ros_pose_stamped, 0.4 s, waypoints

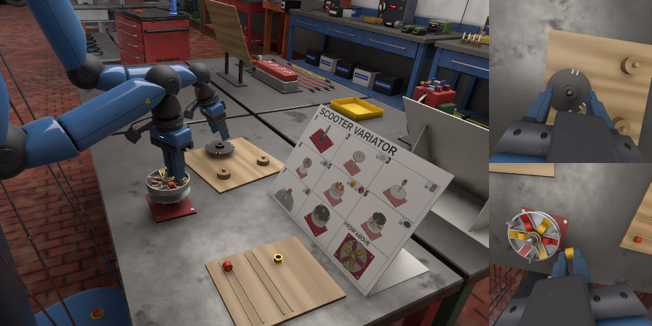R 388 -53 152, 7 2 -100, 60 -80 2, 14. L 563 307 85, 32 11 -94, 33 -94 0, 60. Base. Camera 355 -810 599, 23 84 -49, 97 -24 4
right_pose: {position: {x: 0.3883, y: -0.0528, z: 0.1521}, orientation: {x: -0.949, y: -0.314, z: -0.038, w: 0.000}}
right_gripper: {position: 0.0139}
left_pose: {position: {x: 0.5628, y: 0.3071, z: 0.0846}, orientation: {x: -0.971, y: -0.166, z: -0.172, w: 0.027}}
left_gripper: {position: 0.0602}
base: {forward: 0.0000, left: 0.0000, turn_left: 0.000}

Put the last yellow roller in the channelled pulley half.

right_pose: {position: {x: 0.3459, y: 0.0032, z: 0.1390}, orientation: {x: -0.930, y: -0.368, z: -0.003, w: 0.004}}
right_gripper: {position: 0.0099}
left_pose: {position: {x: 0.5629, y: 0.3072, z: 0.0845}, orientation: {x: -0.971, y: -0.166, z: -0.172, w: 0.027}}
base: {forward: 0.0001, left: 0.0001, turn_left: 0.000}
